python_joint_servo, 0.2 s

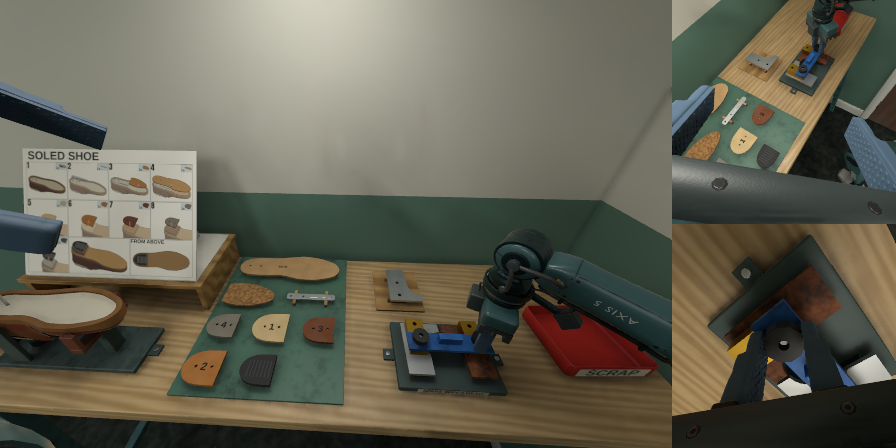R joints 66 42 -70 100 -108 96 161, 469 -193 81, 1 -1 -100, -95 30 -1, 29. L joints 42 81 33 134 -49 89 3, 245 237 466, 56 -61 -56, -81 -53 -23, 110. Torso joints 462. Base. Camera 117 18 531, 83 17 -54, 21 -98 0
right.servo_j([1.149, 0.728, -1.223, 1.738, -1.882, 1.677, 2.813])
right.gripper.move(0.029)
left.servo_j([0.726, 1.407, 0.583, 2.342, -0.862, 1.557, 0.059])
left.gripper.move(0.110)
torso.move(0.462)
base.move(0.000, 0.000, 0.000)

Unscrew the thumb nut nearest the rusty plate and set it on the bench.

right.servo_j([1.166, 0.735, -1.245, 1.747, -1.869, 1.663, 2.522])
right.gripper.move(0.001)
left.servo_j([0.727, 1.405, 0.585, 2.342, -0.861, 1.560, 0.060])
